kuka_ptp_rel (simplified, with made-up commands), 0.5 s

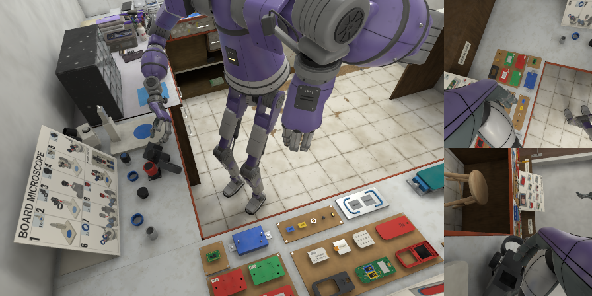R joints 12 56 -41 110 123 -11 -145, 372 -133 841, 76 21 -62, -11 97 19, 52, tips 15 13 124, 24 81 125, 6 81 125, -10 40 66. L joints -8 96 50 102 104 -115 41, 297 411 1220, -60 -23 -77, -72 -27 64, 96, tips 15 12 123, 21 -106 124, 4 -106 125, -13 -107 122. Torso joints 500. Base. Camera 659 579 1584, -43 -48 -77, -68 73 -8

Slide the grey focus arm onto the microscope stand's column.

R: PTP_REL {A1 3.31, A2 -4.42, A3 -1.03, A4 -6.01, A5 -0.67, A6 -2.67, A7 -0.76}
R: GRIP(51.0)
R: SET_thumb({thumb_x 0.3, thumb_y -2.0, thumb_z 0.0})
R: SET_index({index_x -0.2, index_y -0.7, index_z 0.1})
R: SET_middle({middle_x 1.0, middle_y -1.7, middle_z -0.1})
R: SET_ring({ring_x 0.0, ring_y 0.1, ring_z 0.8})
L: PTP_REL {A1 -0.08, A2 -0.01, A3 -0.06, A4 0.03, A5 -0.02, A6 0.07, A7 0.01}
